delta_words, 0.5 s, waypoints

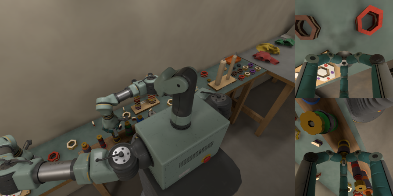R -254 822 574, 0 100 0, -49 0 -87, 12, tips 0 -14 132, 12 7 132, -13 7 132. L -684 862 390, 0 100 0, 86 0 51, 12, tips 0 15 131, 12 -6 132, -13 -6 132. Base. Camera 924, -5 69 72, 100 7 0

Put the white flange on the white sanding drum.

R up 1 tipaway 0 open 7t500496500i504502500m496502500 L right 78 up 95 away 38 tipaway 0 close 12t500495497i492504494m508504494 B500500500
